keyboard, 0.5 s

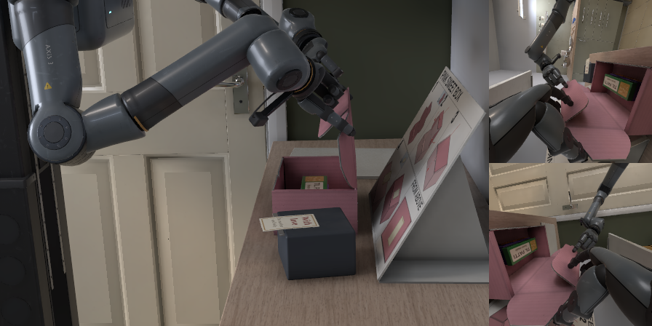R 150 292 1297, 69 68 24, -14 -20 97, 56, tips 15 -4 123, 28 94 125, 6 44 75, -13 41 67. L 175 294 1504, 62 68 -39, 35 21 91, 55, tips 15 4 123, 28 -92 126, 6 -44 75, -13 -40 67. Base. Camera 506, -1 27 96, 100 5 0

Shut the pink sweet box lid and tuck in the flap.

R> a10 w17 i2 e11 j4 x16 thumb 1 2 0 L> a13 r1 s14 k1 q11 j5 x19 thumb 0 -11 0 index 0 8 0 middle 0 -1 -5 ring 0 0 -4
